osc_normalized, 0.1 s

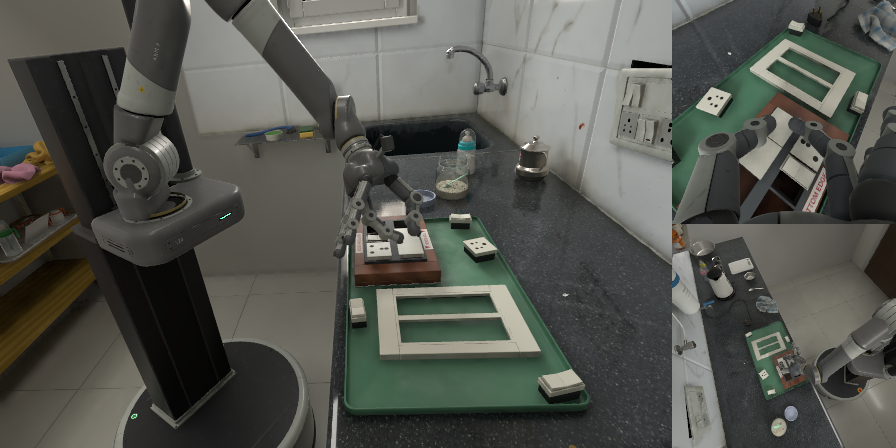R 573 184 83, 69 -32 -64, -42 -91 0, 16, tips 0 -23 175, 30 124 157, 0 16 178, -30 125 157. Base. Camera 864 -397 444, -54 70 -46, 82 57 -9

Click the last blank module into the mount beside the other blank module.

[0.000, 0.000, 0.000, 0.000, 0.000, 0.000, 0.89, 0.000, 0.007, 0.000, 0.000, 0.000, 0.000, 0.000, 0.000, 0.000, 0.000, 0.000, 0.000, 0.000, 0.000, 0.000]
